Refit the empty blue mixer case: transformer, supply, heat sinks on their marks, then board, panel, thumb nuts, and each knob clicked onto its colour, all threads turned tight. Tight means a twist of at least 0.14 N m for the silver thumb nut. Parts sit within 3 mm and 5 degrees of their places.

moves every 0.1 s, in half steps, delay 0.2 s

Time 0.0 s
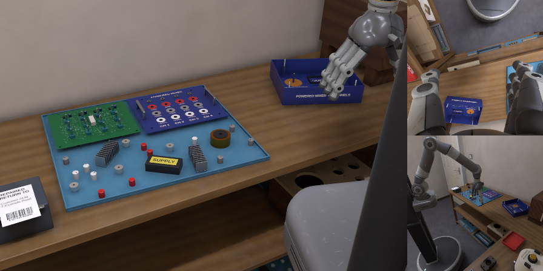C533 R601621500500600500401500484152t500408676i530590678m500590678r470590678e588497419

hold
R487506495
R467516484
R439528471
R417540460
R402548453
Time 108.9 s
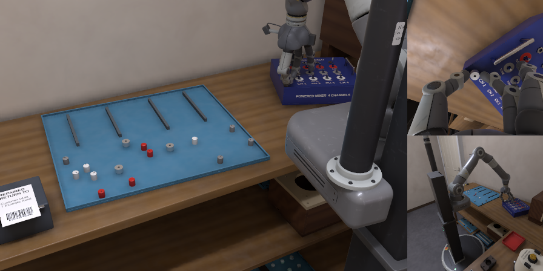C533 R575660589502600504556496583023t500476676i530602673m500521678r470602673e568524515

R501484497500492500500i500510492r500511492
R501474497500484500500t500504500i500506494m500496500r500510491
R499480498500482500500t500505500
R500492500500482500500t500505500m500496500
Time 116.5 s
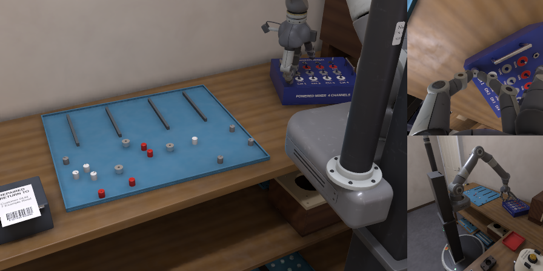C533 R575657589502600505546495589008t500484676i530625656m500514678r470624658e569522513

R498508501500618500500
R500508500500618500500
R500508500499618498500
R498508501499618498500
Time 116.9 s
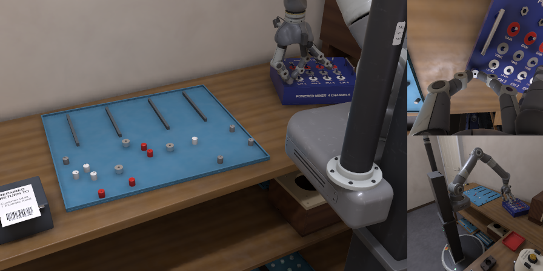C533 R575658589504600502596496529008t500483676i530625656m500515678r470624658e560526513

R500508500500618500500
R500506500500618500500t500500499
R500504500500610500500
R498504501500568500500
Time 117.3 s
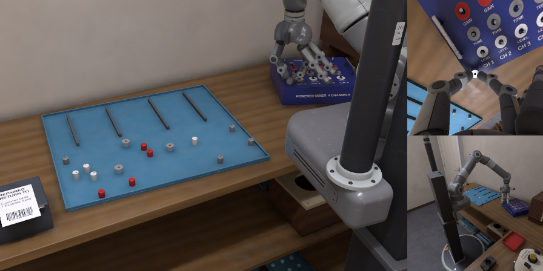C533 R575658589504600498583495444008t500483676i530625656m500515678r470624658e549533513

R498504501500524500500
R498504501500506500500
Rt500500501
R498504501500494500500
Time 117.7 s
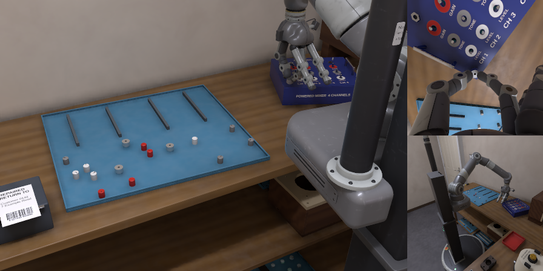C533 R575658589503600496554495416008t500483675i530625656m500515678r470624658e544538513

R497498499500452500500
R497490499500408500500
R499492498500390500500
R502496499500388500500
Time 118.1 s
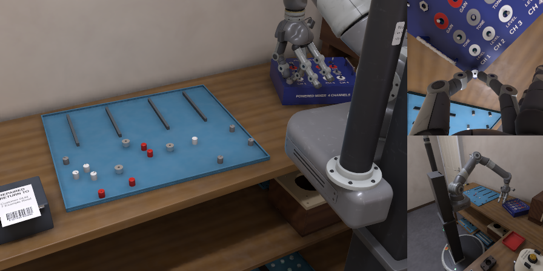C533 R574657589504600497573495432009t500483676i530625656m500515678r470624658e545536513

R499498498498386501500
R499498498498386501500
R500498500500386500500
R502500499501386502500
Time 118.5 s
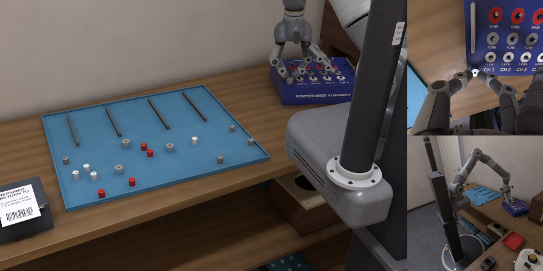C533 R574657589505600500599495514009t500483676i530625656m500515678r470624658e555528512

R502508499499386503500
R502516499500404500500
R500514500500486500500
R496512498498572501500
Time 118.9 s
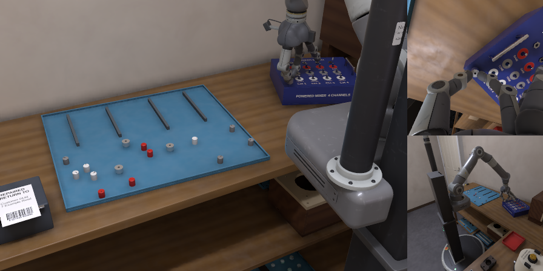C533 R575658589502600504553495585008t500483676i530625656m500514678r470624658e567522513

R497512499498610501500
R497512499499618498500e434534499
R499512498499620498500t500501499m500501501e432538500
R499512498500618500500e441538502
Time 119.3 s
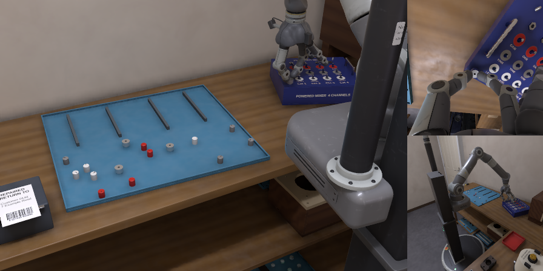C533 R575658589504600503587495549008t500482676i530625656m500514677r470624658e563524513

R500512500498618501500
R500512500498618501500t500502500m500501502
R498510501500616500500
R498508501500600500500
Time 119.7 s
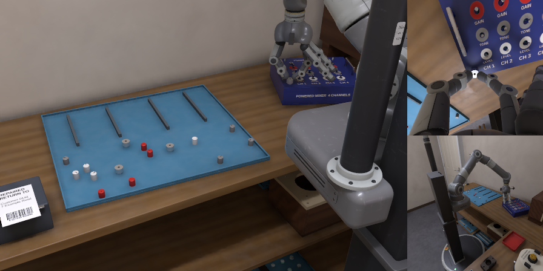C533 R575658590504600498593495463008t500482676i530625656m500514677r470624658e551531513

R497500499500520500500
R497492499500432500500m500502502
R499492498500394500500
R499496498500386500500
